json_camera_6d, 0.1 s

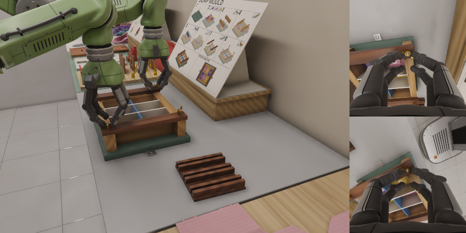R -164 3 677, 1 89 45, -100 -2 6, 15, tips 18 -15 147, 18 15 147, -18 14 146, -18 -14 146. L -64 -107 891, 1 89 45, 97 -11 20, 15, tips 18 15 147, 18 -16 147, -18 -14 147, -18 14 147. Base. Camera 407, -1 -89 -45
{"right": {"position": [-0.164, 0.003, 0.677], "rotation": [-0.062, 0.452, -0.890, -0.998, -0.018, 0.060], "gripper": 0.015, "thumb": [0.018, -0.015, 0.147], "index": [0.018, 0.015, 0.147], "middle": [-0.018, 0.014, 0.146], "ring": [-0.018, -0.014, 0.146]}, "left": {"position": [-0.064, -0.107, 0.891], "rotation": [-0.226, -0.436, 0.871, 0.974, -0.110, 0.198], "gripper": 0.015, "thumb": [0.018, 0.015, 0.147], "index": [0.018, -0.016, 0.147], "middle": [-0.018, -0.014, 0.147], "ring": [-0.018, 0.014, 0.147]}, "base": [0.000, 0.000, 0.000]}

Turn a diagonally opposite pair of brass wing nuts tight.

{"right": {"position": [-0.157, 0.005, 0.674], "rotation": [-0.501, 0.394, -0.771, -0.866, -0.218, 0.451], "gripper": 0.012, "thumb": [0.019, -0.013, 0.146], "index": [0.018, 0.014, 0.146], "middle": [-0.018, 0.014, 0.146], "ring": [-0.018, -0.015, 0.146]}, "left": {"position": [-0.072, -0.106, 0.892], "rotation": [0.241, -0.444, 0.863, 0.971, 0.099, -0.220], "gripper": 0.000, "thumb": [0.017, 0.013, 0.147], "index": [0.018, -0.013, 0.147], "middle": [-0.018, -0.015, 0.147], "ring": [-0.018, 0.014, 0.147]}, "base": [0.000, 0.000, 0.000]}
